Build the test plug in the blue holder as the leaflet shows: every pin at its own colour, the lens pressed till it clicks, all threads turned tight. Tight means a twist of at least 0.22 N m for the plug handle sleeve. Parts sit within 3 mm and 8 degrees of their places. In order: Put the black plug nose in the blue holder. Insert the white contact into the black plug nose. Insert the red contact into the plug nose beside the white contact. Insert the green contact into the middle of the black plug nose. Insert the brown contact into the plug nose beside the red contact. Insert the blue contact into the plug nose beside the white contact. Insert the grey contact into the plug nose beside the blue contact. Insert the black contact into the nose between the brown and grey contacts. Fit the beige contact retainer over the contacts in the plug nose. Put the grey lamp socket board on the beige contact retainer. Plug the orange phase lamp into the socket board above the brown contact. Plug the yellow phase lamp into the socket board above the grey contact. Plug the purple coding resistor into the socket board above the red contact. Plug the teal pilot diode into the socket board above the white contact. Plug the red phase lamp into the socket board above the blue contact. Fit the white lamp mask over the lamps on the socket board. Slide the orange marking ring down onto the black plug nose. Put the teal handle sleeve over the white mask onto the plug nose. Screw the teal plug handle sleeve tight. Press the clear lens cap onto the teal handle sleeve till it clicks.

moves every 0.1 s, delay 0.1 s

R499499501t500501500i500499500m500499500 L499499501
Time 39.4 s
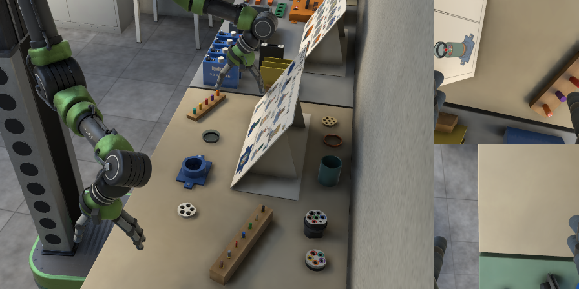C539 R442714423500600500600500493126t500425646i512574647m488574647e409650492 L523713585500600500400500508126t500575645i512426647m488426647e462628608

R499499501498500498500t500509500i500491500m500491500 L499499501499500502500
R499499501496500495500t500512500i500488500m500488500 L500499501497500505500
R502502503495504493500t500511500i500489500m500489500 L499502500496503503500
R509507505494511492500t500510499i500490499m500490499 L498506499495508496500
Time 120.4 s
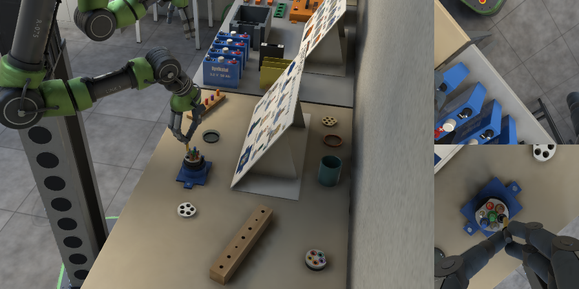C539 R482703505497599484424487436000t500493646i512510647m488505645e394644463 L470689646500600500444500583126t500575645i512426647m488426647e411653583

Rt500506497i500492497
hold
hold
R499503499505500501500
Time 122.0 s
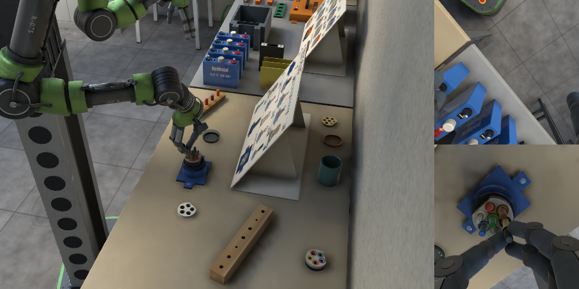C539 R482712504492600499424494435000t500493645i512510647m488505645e390644472 L470689646500600500444500583126t500575645i512426647m488426647e411653583

hold
hold
Rt500502499i500496498
Rt500499500i500499500
Rt500499500i500501500m500502500
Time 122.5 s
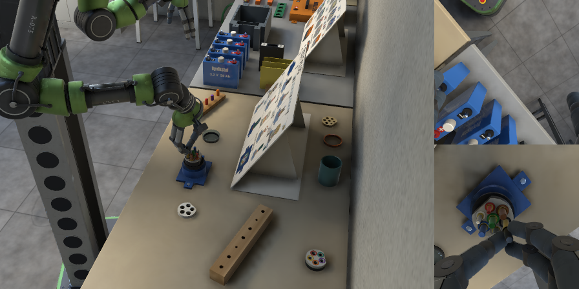C539 R482712504492600499424494435000t500493646i512510647m488505645e390644472 L470689646500600500444500583126t500575645i512426647m488426647e411653583

Rt500498500i500503500m500503500
Rt500496500i500504500m500505501
Rt500492500i500506500m500507501
Rt500491499i500504499m500506501
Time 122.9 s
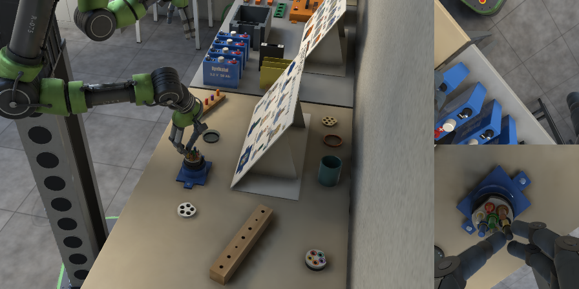C539 R482712504492600499424494435003t500490645i512514647m488508645e390644472 L470689646500600500444500583126t500575645i512426647m488426647e411653583

Rt500491500i500501499m500505501
Rt500492501m500503501
Rt500492502i500499500m500502501
R500497500t500496501
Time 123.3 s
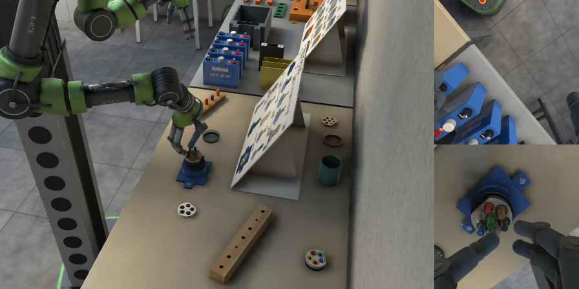C539 R482712504493600499424494435015t500483645i512516646m488514646e390644472 L470689646500600500444500583126t500575645i512426647m488426647e411653583

R500492500t500500501
R500489500t500503500m500501500
Rt500504500
hold
